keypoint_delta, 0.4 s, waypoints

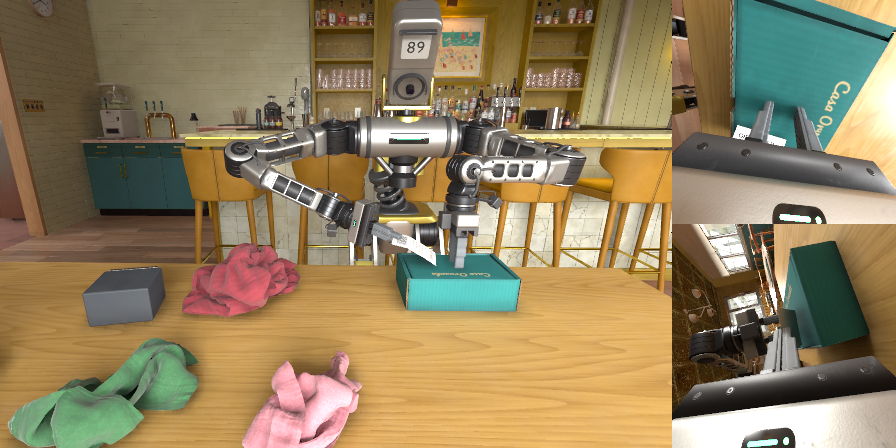R 144 279 826, 78 21 -59, -20 98 9, 0. L 278 317 779, 0 100 -2, -2 -2 -100, 30. Base. Camera 402, 0 28 96, 100 0 0

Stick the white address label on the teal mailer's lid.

R525494459521486527523486526 L506459498501502500501500509 B500500500
